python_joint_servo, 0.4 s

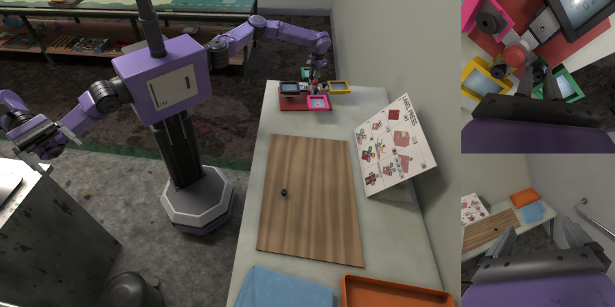R joints -15 61 -109 128 70 96 -32, 400 -413 495, 87 34 -36, 37 -93 3, 94. L joints 87 114 78 68 70 92 -161, 177 781 111, 0 0 -100, -100 -5 0, 24. Torso joints 801. Base. Camera 993 -256 986, -55 31 -77, 55 83 -5
right.servo_j([-0.257, 1.069, -1.897, 2.230, 1.227, 1.676, -0.552])
right.gripper.move(0.094)
left.servo_j([1.519, 1.993, 1.354, 1.187, 1.219, 1.599, -2.815])
left.gripper.move(0.024)
torso.move(0.801)
base.move(0.000, 0.000, 0.000)

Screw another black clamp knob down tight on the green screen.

left.servo_j([1.520, 2.005, 1.358, 1.205, 1.212, 1.591, -2.805])
left.gripper.move(0.039)
